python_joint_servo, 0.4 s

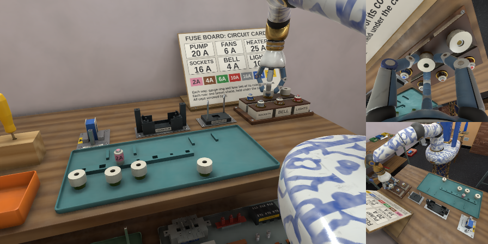R joints -8 71 -49 56 50 72 123, 662 -133 78, 0 2 -100, -92 -39 -1, 35, tips 0 -27 146, 23 11 146, -21 12 146. Torso joints 580. Base. Camera -110 384 371, 88 -21 -43, -24 -97 -4
arm.servo_j([-0.132, 1.231, -0.862, 0.974, 0.872, 1.255, 2.147])
arm.gripper.move(0.035)
arm.move_thumb(0.000, -0.027, 0.146)
arm.move_index(0.023, 0.011, 0.146)
arm.move_middle(-0.021, 0.012, 0.146)
torso.move(0.580)
base.move(0.000, 0.000, 0.000)

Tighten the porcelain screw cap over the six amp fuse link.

arm.servo_j([-0.122, 1.229, -0.844, 0.967, 0.853, 1.253, 2.048])
arm.gripper.move(0.042)
arm.move_thumb(0.000, -0.029, 0.146)
arm.move_index(0.025, 0.013, 0.146)
arm.move_middle(-0.025, 0.014, 0.146)
